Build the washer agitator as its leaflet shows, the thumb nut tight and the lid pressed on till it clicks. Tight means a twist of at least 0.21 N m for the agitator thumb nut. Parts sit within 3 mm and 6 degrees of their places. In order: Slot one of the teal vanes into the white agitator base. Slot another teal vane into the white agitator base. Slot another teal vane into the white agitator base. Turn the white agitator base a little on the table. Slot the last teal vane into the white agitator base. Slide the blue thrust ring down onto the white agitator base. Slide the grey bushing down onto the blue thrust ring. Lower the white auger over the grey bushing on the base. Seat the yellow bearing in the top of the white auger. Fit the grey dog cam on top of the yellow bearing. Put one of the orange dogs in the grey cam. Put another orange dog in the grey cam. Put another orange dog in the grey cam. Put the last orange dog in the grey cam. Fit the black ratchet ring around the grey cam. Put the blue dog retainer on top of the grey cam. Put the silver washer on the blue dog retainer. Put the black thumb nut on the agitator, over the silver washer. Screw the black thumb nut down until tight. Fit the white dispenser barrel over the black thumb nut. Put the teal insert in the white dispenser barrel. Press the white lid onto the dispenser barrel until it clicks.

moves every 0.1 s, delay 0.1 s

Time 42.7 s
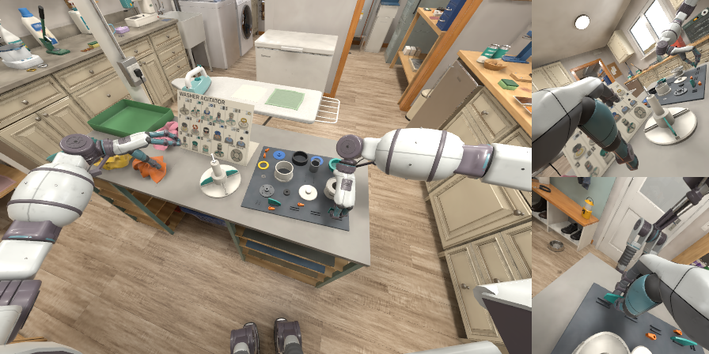C553 R564658332499600496470496405000t521548653i533568654m508568654e647563298 L395633382552581528429559461119t521514652i530370654m506370654e359614251 E494552

R438489517503512499500e474505530
R435491517503512499500e470507531
R436493517503513499500e468507531
R435492518504513500500e467506530
R435493518504513500500e464506530
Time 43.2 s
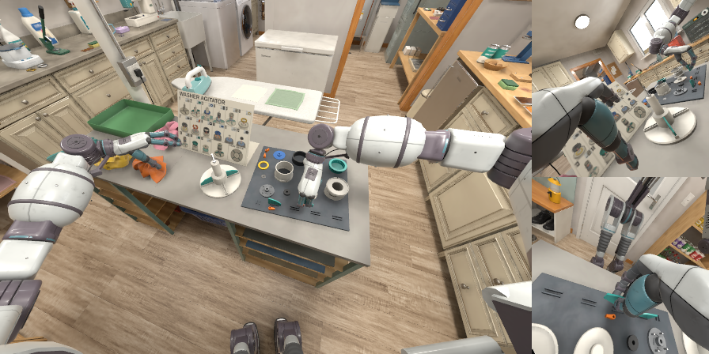C553 R532653341503600502450503413000t521549653i533568654m508568654e630566315 L395633382552581528429559461119t521514652i530370654m506370654e359613251 E494552

R434495517504513499500e461506530
R434495518504514499500e458504529
R434496518504514499500e456504528
R435498518504513498500e453504526
R434501518503513498500e450504525
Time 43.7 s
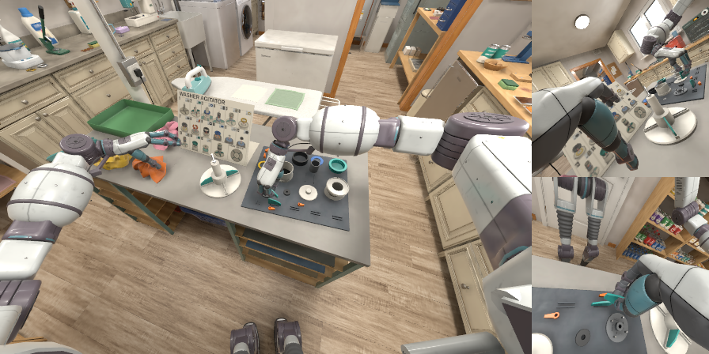C553 R498650350507600506431510428000t521549653i533568654m508568654e607568330 L395633382552581528429559461119t521514652i530370654m506370654e359613251 E494552

R434502518503514498500e447502523
R434505518503514498500e445503520
R435506518504513499500e444503517
R440510516503511499500e446504513
R449514514503510498500
